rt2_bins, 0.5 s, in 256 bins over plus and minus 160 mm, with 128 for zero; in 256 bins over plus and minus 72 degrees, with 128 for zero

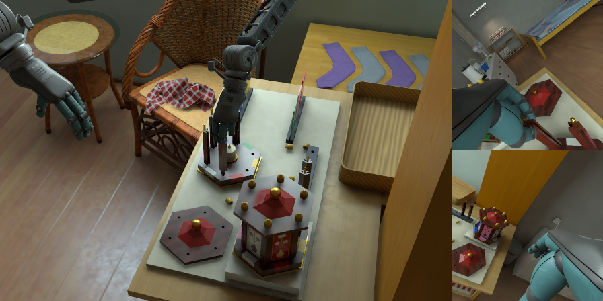R 501 -345 487, 1 -1 -100, 87 50 0, 96, tips 15 -12 123, 21 106 124, 4 106 125, -13 107 122. L 448 75 188, 5 -6 -100, -62 78 -8, 5, tips 16 -37 123, 24 -58 125, 6 -56 125, -10 -43 56. Base. Camera 1364 -538 1165, -60 41 -68, 57 82 -1

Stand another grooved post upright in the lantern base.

0 128 128 128 128 128 128 0 128 128 128 128 128 128 128 128 128 128 128 128 128 128 114 128 128 128 255 128 128 128 128 128 128 128 128 128 128 128 128 128 128 128
